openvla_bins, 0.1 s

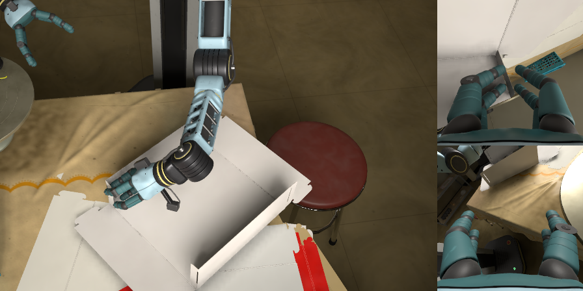R -440 -264 1356, 67 72 16, -72 69 -8, 112, tips 19 -66 131, 19 66 131, -19 66 131, -19 -66 131. L -232 110 1191, -80 35 48, -30 46 -84, 14, tips 19 15 131, 19 -15 131, -19 -15 131, -19 15 131. Camera 1849, 6 -60 -80

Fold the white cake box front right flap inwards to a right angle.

128 128 128 128 128 128 255 128 128 128 128 128 128 128 128 128 128 128 128 128 127 125 128 128 128 36 128 130 128 128 126 128 128 126 128 128 130 128
